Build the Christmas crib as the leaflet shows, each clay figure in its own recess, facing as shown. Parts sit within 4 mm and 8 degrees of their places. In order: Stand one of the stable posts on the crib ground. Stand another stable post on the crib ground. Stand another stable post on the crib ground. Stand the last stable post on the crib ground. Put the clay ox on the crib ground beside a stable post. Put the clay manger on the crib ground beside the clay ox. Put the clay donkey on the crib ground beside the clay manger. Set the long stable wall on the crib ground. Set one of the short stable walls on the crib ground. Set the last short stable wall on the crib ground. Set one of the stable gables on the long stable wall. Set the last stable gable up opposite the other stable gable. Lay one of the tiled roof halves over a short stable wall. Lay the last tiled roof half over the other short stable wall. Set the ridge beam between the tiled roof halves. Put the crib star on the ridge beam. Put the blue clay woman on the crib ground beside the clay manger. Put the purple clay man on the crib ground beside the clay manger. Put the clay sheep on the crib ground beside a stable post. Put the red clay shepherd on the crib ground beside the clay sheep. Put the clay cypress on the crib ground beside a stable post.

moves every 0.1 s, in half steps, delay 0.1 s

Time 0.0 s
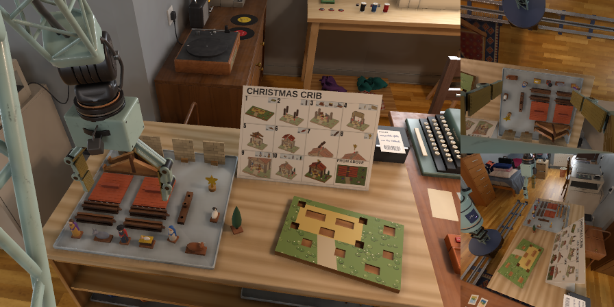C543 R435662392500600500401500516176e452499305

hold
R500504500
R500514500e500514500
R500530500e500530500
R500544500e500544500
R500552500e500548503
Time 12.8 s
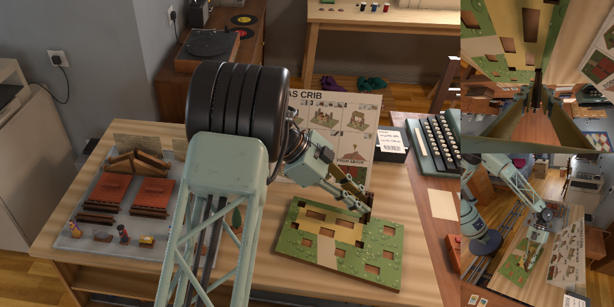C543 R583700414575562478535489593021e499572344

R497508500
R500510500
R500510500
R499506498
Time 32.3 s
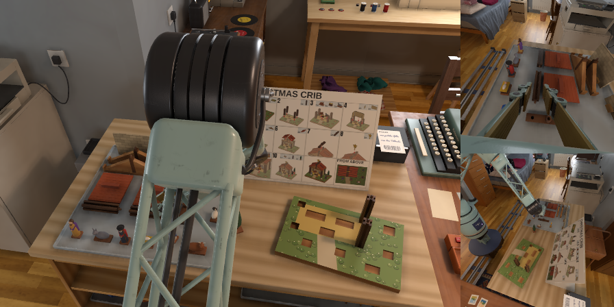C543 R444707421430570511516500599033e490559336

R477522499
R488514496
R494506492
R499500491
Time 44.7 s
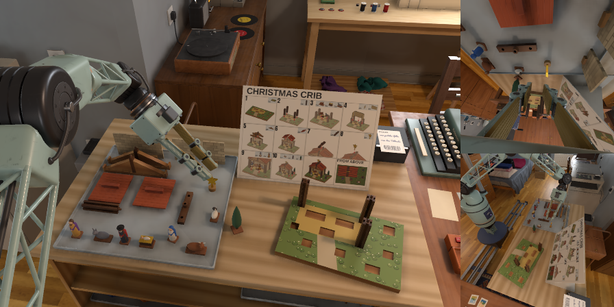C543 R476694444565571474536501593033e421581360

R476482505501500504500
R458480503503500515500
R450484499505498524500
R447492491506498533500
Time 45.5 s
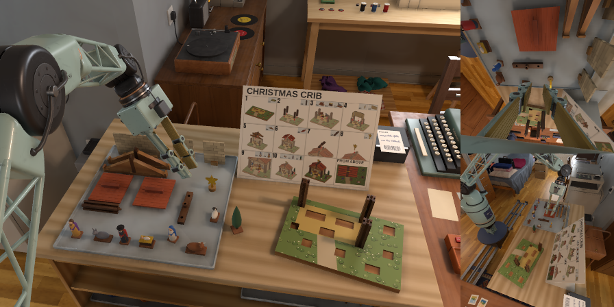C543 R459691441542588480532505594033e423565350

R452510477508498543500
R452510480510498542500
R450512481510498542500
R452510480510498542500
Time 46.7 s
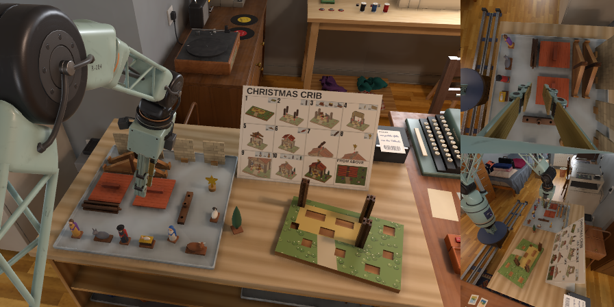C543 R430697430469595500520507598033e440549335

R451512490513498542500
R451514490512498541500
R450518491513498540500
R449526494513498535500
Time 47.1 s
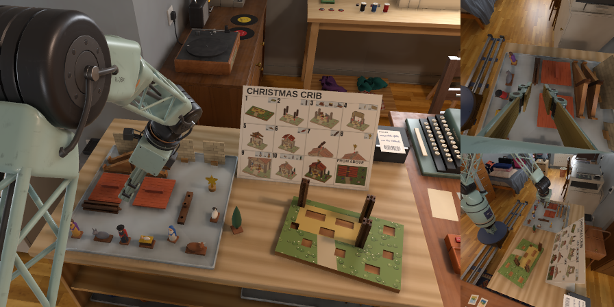C543 R420699428446584507517503598033e447551335

R448532500508498529500
R457532501504500517500
R470528502501500509500
R483512500
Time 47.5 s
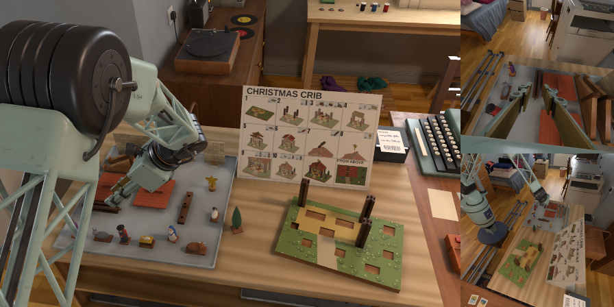C543 R410705427431572511516500599033e449557340

hold
R499502498
hold
hold
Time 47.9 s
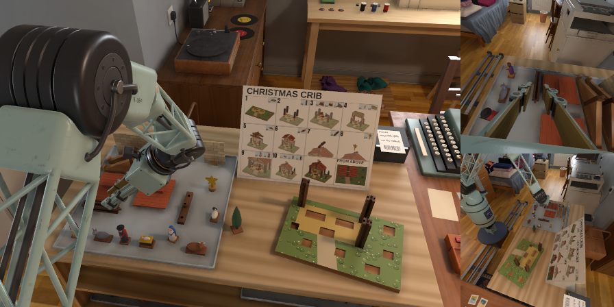C543 R408707427430571511516500599033e449559342

hold
R489510498
R477520499
R473528500
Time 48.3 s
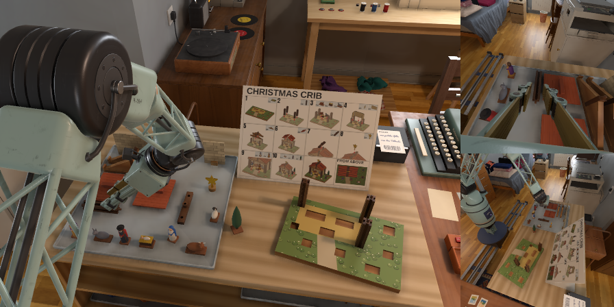C543 R406708427430571511516500599033e449559342

R478524501
R488514496
R493504493
R497498490
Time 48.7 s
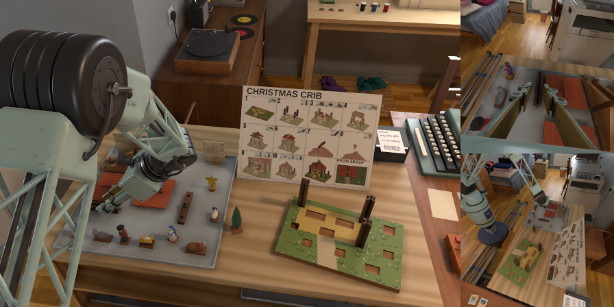C543 R402712427430571511516500599033e446561344

R497500492
R492508496
R486514500
R482518503
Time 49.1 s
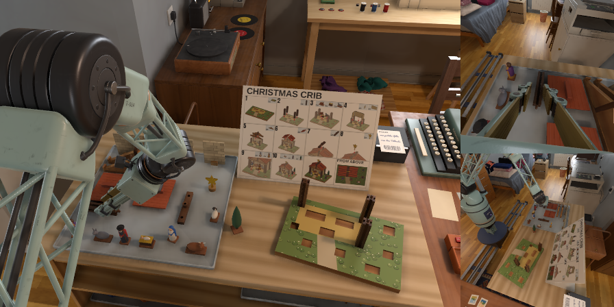C543 R401713425430571511516500599033e446560344

R485514503
R492510503
hold
R500500500
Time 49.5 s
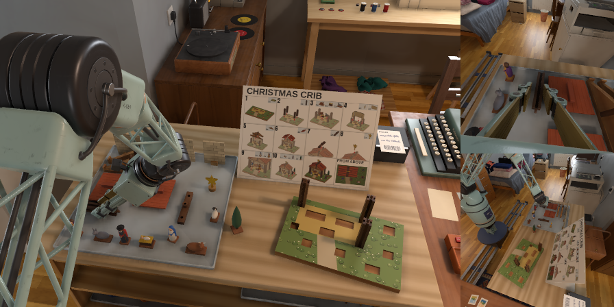C543 R399716426430571511516500599033e444562346

R500500500500500500467
R500500500
hold
hold
R500498500
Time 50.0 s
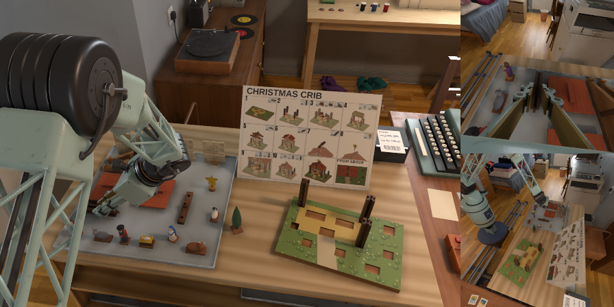C543 R399715426430571511516500599021e444562346

R500492500
R500484500
R500472500
R500466500
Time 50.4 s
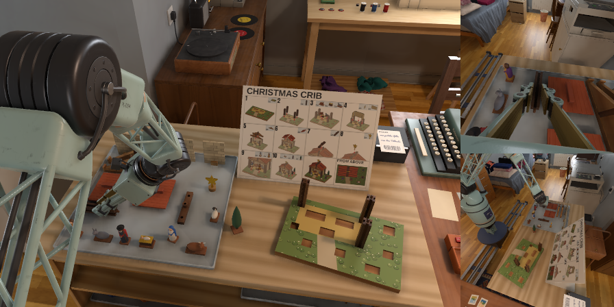C543 R399714426430571511516500599021e444561345

R500468500
R500478500
R500488500
hold
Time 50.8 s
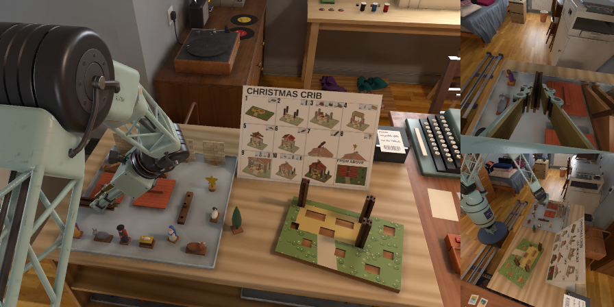C543 R398708426430571511516500599021e444557342

hold
hold
R503492500
R508482501
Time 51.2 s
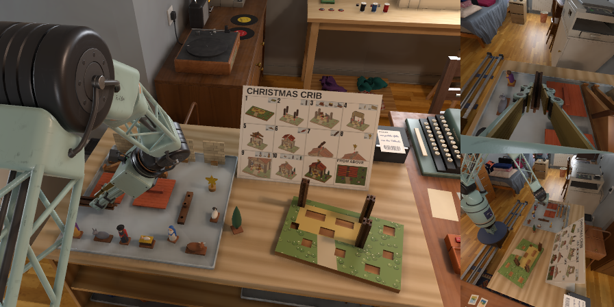C543 R399707426430571511516500599021e444557341

R523476501500500497500
R539476499499500496500
R560476499496500491500
R579476501493500483500
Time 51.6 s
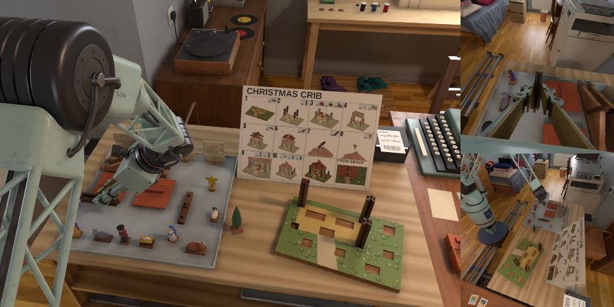C543 R404703426432572511516500599021e447554338

R596476503489500474500
R606476504486500466500
R608476504485500462500
R610478503486500459500
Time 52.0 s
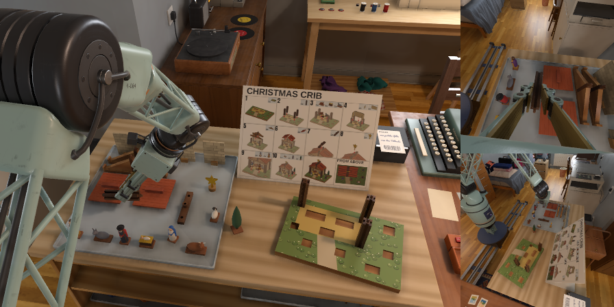C543 R421698426443582506517504599021e449551335

R613480504486500459500
R611480505487502460500
R611480505487502460500
R611480505487502458500
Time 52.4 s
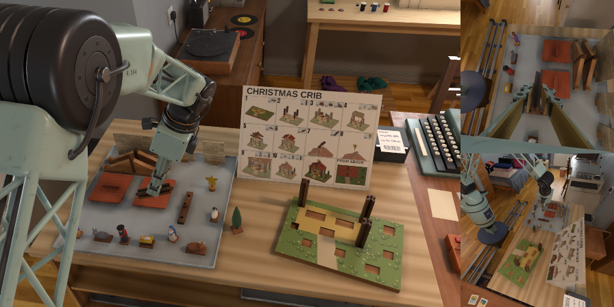C543 R444694427465594498519509598021e450550333

R613482504487500458500
R612484502487500458500
R613484501486502459500
R613486501487502458500
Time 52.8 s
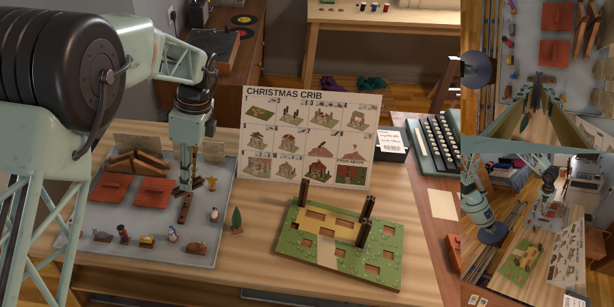C543 R467690427490599490522512597021e450551334

R614488498487500458500
R611488495487500458500
R612492492487500458500
R612496489486500456500
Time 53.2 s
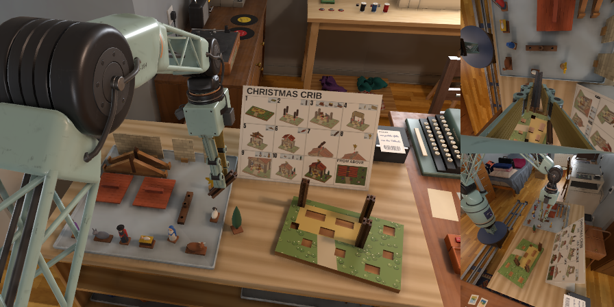C543 R490687427515597481527514595021e451556338

R611500483489500456500
R610506479489500456500
R607512468488500459500
R602520464490500465500
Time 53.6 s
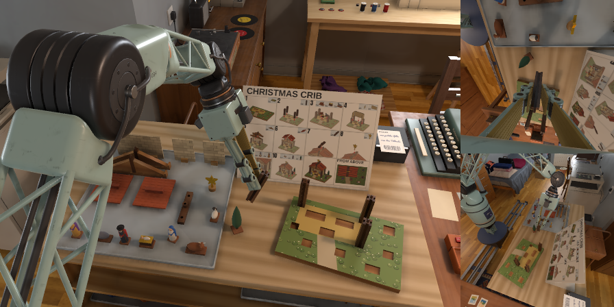C543 R513686424539588474532514594021e453561343

R592528460493498473500
R576532461496498483500
R555532466
R536532475
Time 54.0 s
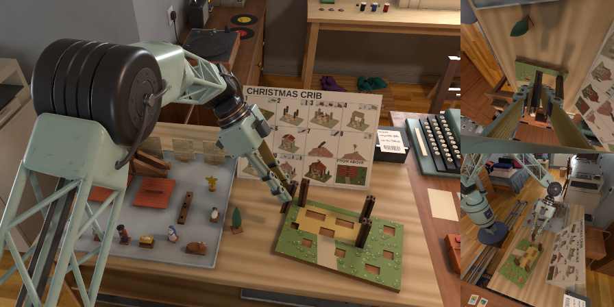C543 R532691416554578469534513593021e458565344

R517530486
R507526495
R502518499
hold
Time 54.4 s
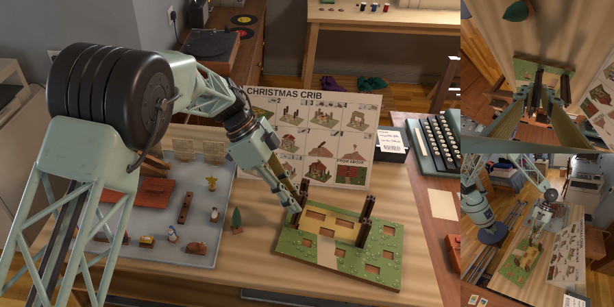C543 R537697413555578469534512593021e461566345

hold
hold
hold
hold
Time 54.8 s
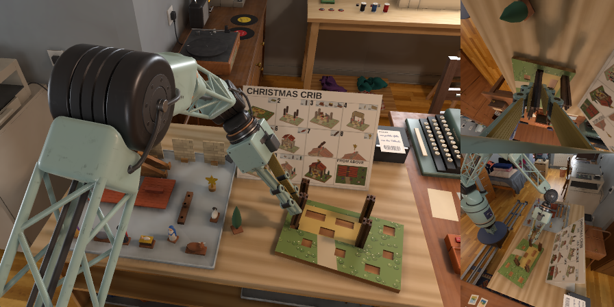C543 R537698412555578469534512593021e461567345

R500504500502502499500
R498508501
R498512501
R500512500
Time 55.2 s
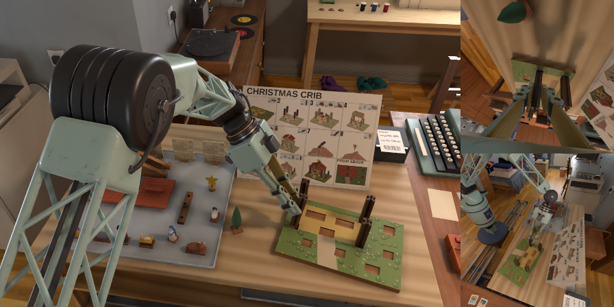C543 R537700413555578469535512593021e461567345

R503508500
R504504502
R504502502
R506502501
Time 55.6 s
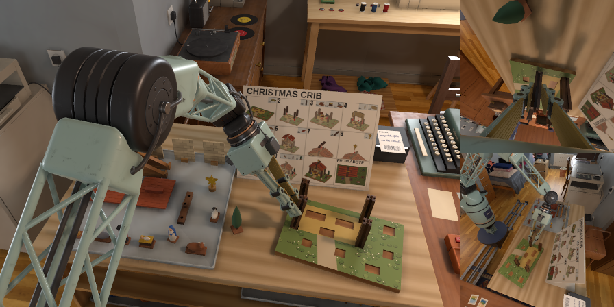C543 R537701413555578469535512593021e461568346

R504502502502498496500
R500504500504498492500
R496504501505500489500
R494502499506500488500
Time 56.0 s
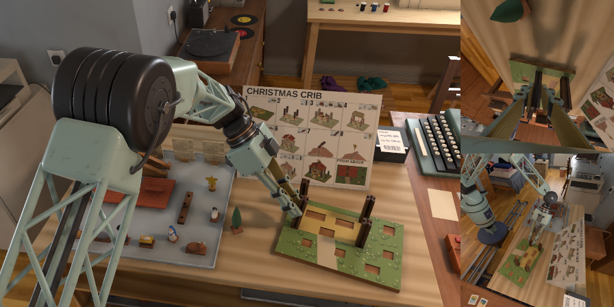C543 R537702413557577470535510593021e461568346

R493504500505500489500
R492504499506500491500
R492506499504500492500
R490506497504502492500
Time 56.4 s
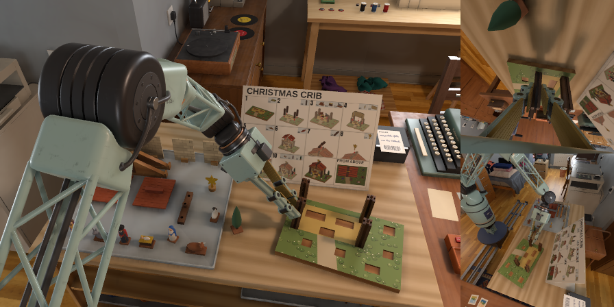C543 R536702412563573474535503593021e458567346

R492510499503500493500
R494512499
R497510500
hold
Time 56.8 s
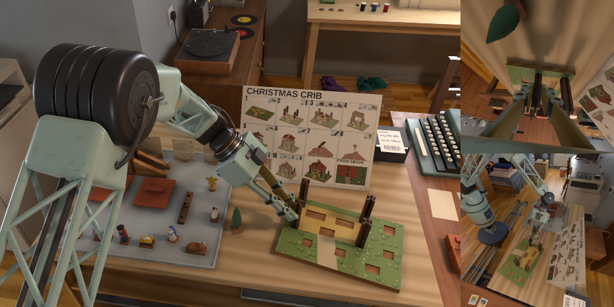C543 R535704412566570475535500593021e456567347

hold
R497502500500502503512
hold
hold
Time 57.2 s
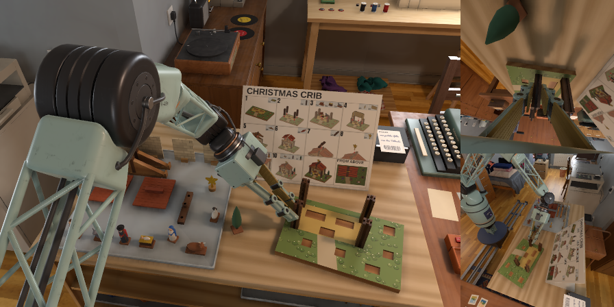C543 R535704412566571474536501593021e456567347

hold
hold
hold
R500502500
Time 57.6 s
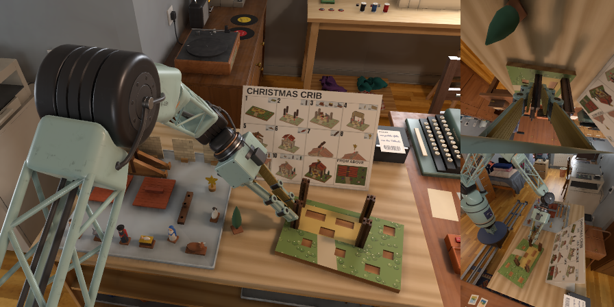C543 R535705412566571474536501593031e456568347

R500500500500500500500
R494492502
R483482507
R468464513
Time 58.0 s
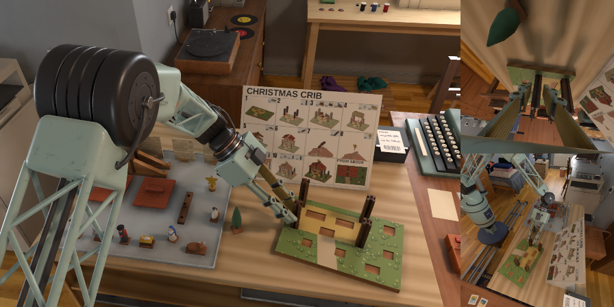C543 R533703412566571474536501593033e455567347

R451452517500500503500
R436442516501498509500
R425440509503496522500
R415446494505494531509
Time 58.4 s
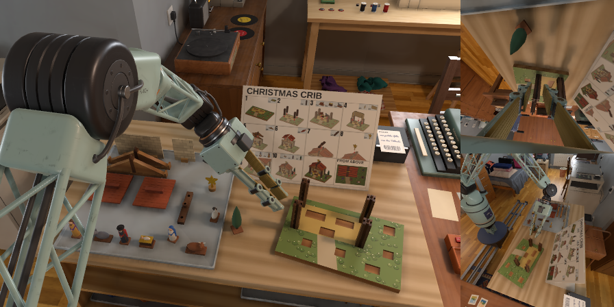C543 R521692415562575476534502594033e448559342

R410456480507494537500
R405468467508492539500
R407478455509492540500
R406490447510492542500
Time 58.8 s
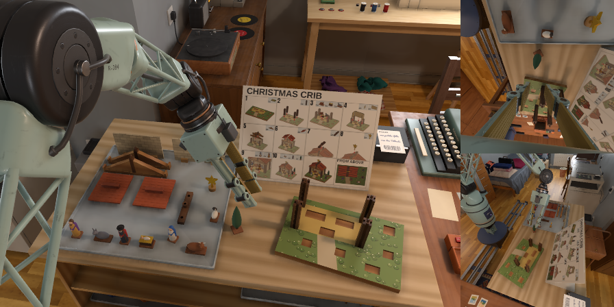C543 R504685410546587483528504596042e445547332

R409502444508492543500
R409514444508492543500
R409524447510492542500
R414532455511492539500
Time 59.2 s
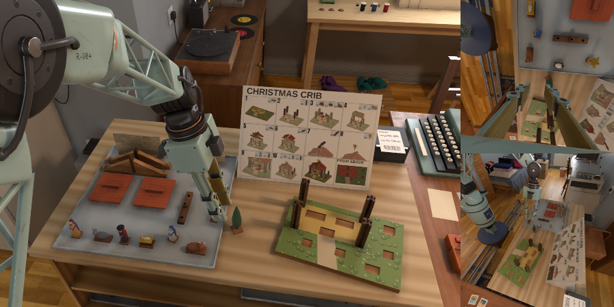C543 R483687398520598493519503598042e444532313

R427540463508492536500
R444548473506494530500
R462550481503496522500
R477548489502498513500
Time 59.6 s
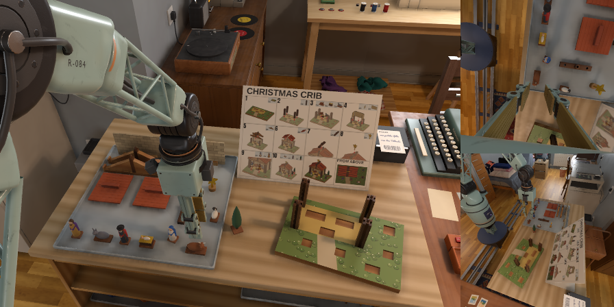C543 R471695393504600499514501599042e445530310

R491546494501500509500
R498532497
R502514499
hold
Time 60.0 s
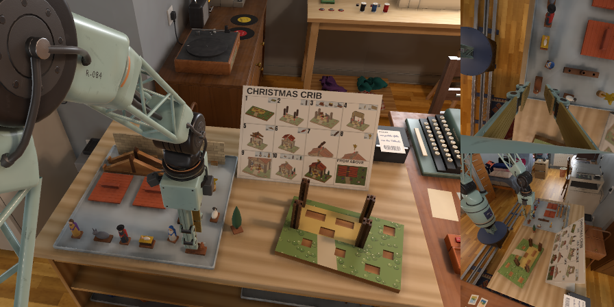C543 R469702391499600500514500599042e448532313

hold
hold
R498514501499502498500
R498530504
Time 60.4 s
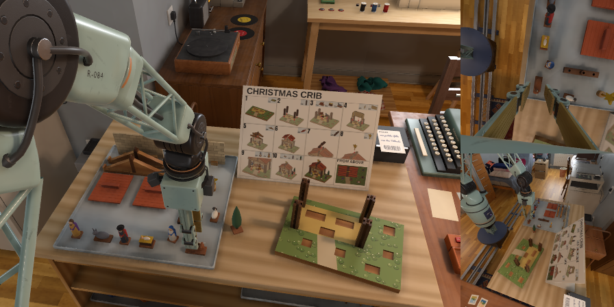C543 R469703391499600500515500599042e448533314

R498548504500502497500
R498552501502502499500
R498542501
R500528500
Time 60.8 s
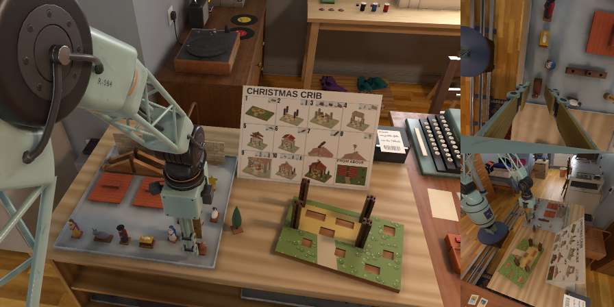C543 R469713392500600500516500599042e449537320

R502516499
R500510500
R500504500
hold
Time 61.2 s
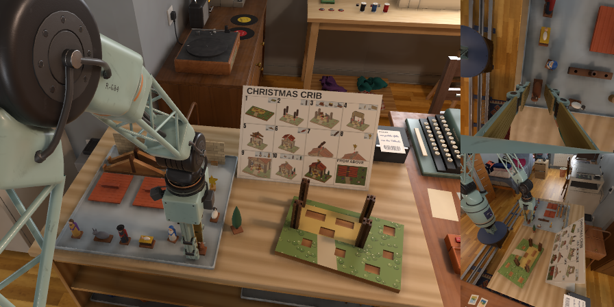C543 R469715392500600500516500599042e449539321

R500500500500500500460
R500500500500500500460
R500500500500500500460
hold
R500500500500500500468
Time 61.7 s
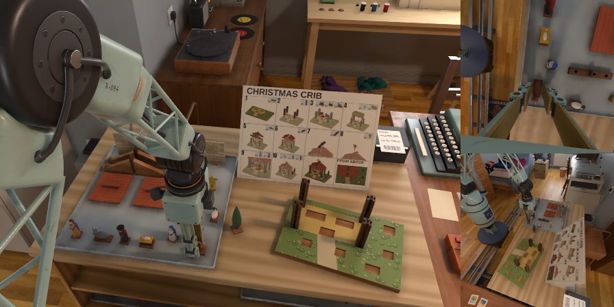C543 R469715392500600500516500599025e449539321

hold
R500498500
R500492500
R500484500
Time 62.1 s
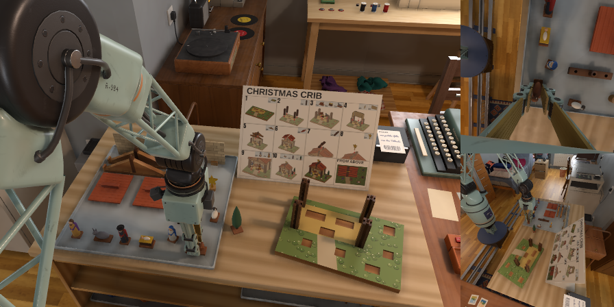C543 R469715392500600500516500599021e449538321

R500472500
R500466500
R499468498
R500478500
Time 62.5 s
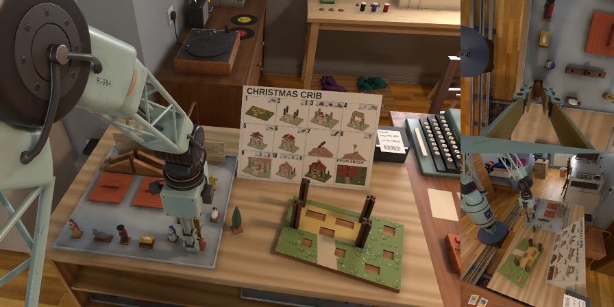C543 R469709392500600500516500599021e448536318

hold
hold
hold
hold
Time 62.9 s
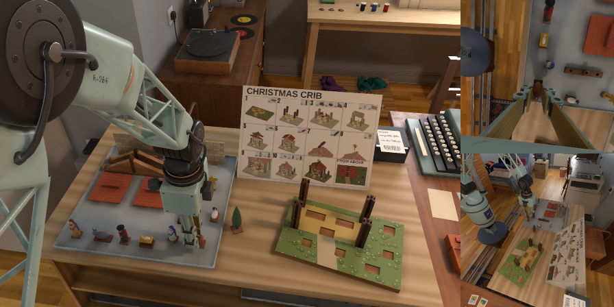C543 R469707392500600500516500599021e448535316

R502490499
R508480497
R523470494
R540468491
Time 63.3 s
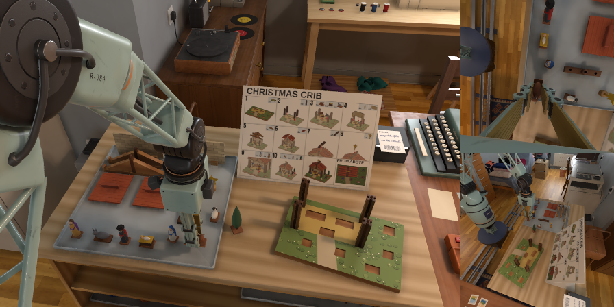C543 R470704392500600500516500599021e448534315

R561460486500502500500
R577454485502506499500
R589454481500506497500
R597460481499506496500
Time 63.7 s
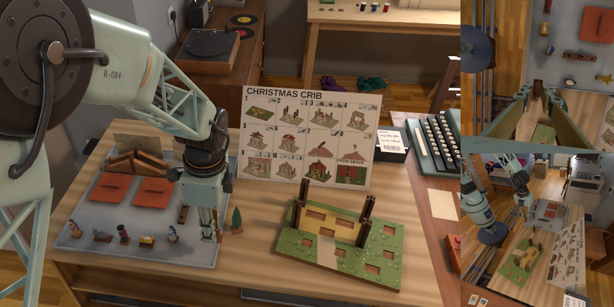C543 R486695388500600501519499598021e455530307

R603462483501506494500
R606466487501506494500
R607474488502506496500
R607480493501508494500
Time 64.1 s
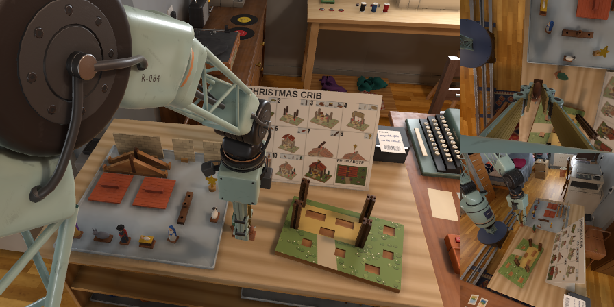C543 R505688386501600502522498598021e461529303

R608488497503508493500
R609496501503506493500
R610508510503506493500
R606514518504506495500
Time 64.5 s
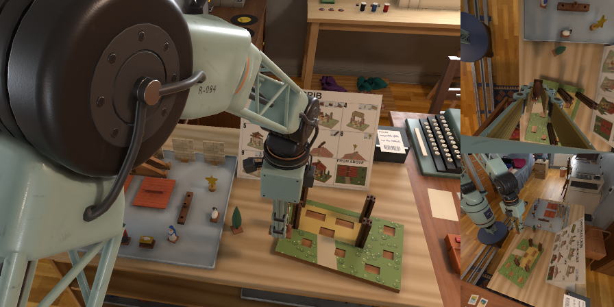C543 R530686386503600504527496596021e475533302

R597522530504506495500
R588528538503506493500
R571536552503506493500
R556538561503506493500
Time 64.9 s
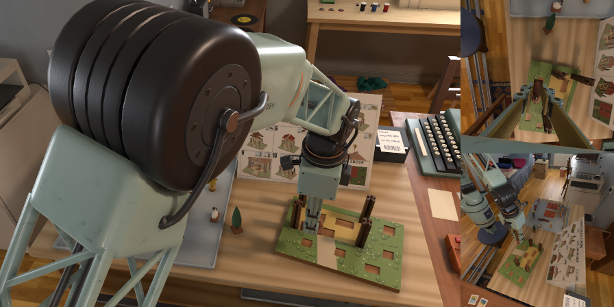C543 R547691392504600504531495595021e484540307

R541542576505504494500
R530546587505504494500
R518548588505504494500
R508546580505504497500
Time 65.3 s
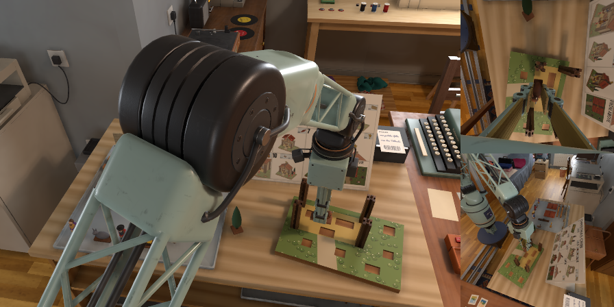C543 R555700409506600504535494594021e492557321

R499538562
R497532544
R495528523505500497500
R495524511
